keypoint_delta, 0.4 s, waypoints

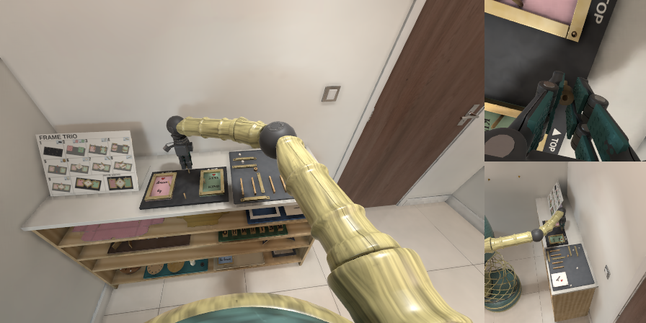R -292 641 729, 0 100 0, -11 0 99, 15. Base. Head -9 40. Camera 722, 0 65 76, 100 0 0

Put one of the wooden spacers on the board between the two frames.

R502500501499500514502500485 B500500500 E500500
